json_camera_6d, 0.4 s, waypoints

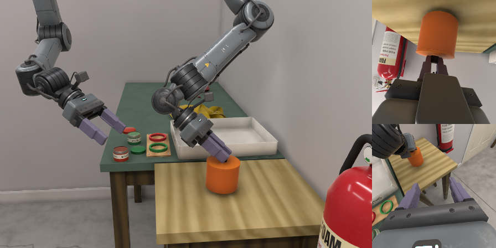R -193 22 844, 77 63 -11, -38 31 -87, 74. L 101 80 860, 74 68 -4, 34 -31 89, 18. Base. Camera 464, 1 -94 -34
{"right": {"position": [-0.193, 0.022, 0.844], "rotation": [0.514, -0.714, -0.476, -0.377, 0.310, -0.873], "gripper": 0.074}, "left": {"position": [0.101, 0.080, 0.860], "rotation": [-0.585, 0.667, 0.462, 0.341, -0.314, 0.886], "gripper": 0.018}, "base": [0.000, 0.000, 0.000]}

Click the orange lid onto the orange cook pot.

{"right": {"position": [-0.193, 0.023, 0.844], "rotation": [0.514, -0.714, -0.475, -0.377, 0.310, -0.873], "gripper": 0.074}, "left": {"position": [0.099, 0.086, 0.863], "rotation": [-0.581, 0.670, 0.461, 0.341, -0.314, 0.886], "gripper": 0.000}, "base": [0.000, 0.000, 0.000]}
